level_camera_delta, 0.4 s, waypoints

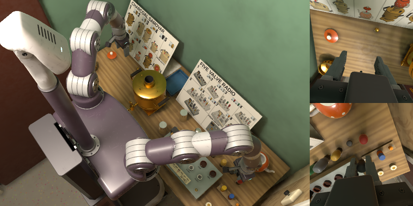R 363 1337 330, 0 100 0, 32 0 -95, 21. L -201 1300 1025, 0 100 1, 62 1 -78, 66. Base. Camera 1483, -1 88 47, 100 2 0

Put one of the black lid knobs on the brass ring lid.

R443481560500434501479 L500500500 B500500500
